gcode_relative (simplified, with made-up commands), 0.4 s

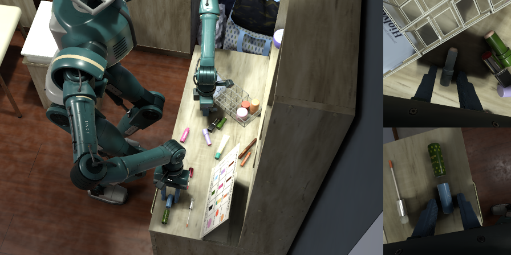R 361 -412 15, -1 -34 -94, -100 2 0, 33. L 417 -37 15, 1 1 -100, 20 -98 -1, 33. Base. Camera 556 -1139 1722, -9 51 -86, 98 18 1

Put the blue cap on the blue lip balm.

T1 G91 G1 X0.0 Y0.0 Z2.4 A0.0 B0.0 C0.0 S0.5
T2 G91 G1 X0.0 Y0.0 Z-0.5 A0.0 B0.0 C0.0 S0.4
